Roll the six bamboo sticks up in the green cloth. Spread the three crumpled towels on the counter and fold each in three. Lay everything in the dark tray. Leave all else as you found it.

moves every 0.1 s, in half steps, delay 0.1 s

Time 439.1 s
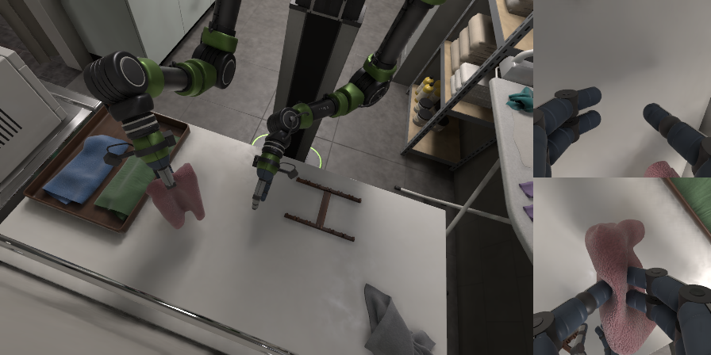C560 R455636324504600493448508585009t500483645i512510646m488509646e476626411 L511675329482583447473444421036t500528645i512474646m488474646e599642420

R500498502
hold
hold
hold
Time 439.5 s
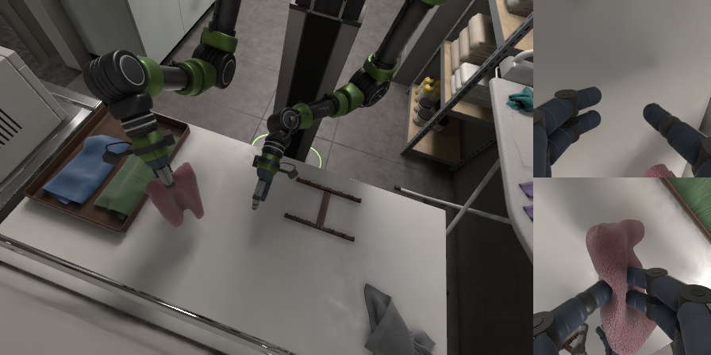C560 R455636324504600493448508585009t500483645i512510646m488509646e476626411 L511675329482583447473444421036t500528645i512474646m488474646e599642420

hold
hold
hold
hold
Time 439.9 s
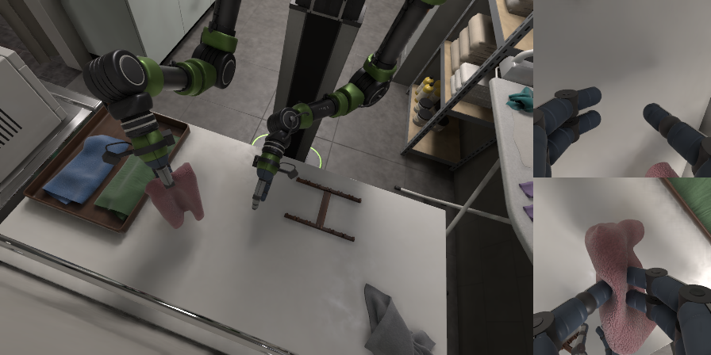C560 R455636324504600493448508585009t500483645i512510646m488509646e476626411 L511675329482583447473444421036t500528645i512474646m488474646e599642420

hold
hold
hold
hold
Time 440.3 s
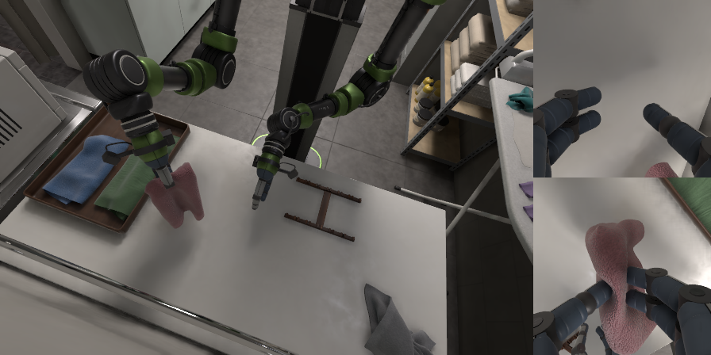C560 R455636324504600493448508585009t500483645i512510646m488509646e476626411 L511675329482583447473444421036t500528645i512474646m488474646e599642420

hold
hold
hold
hold
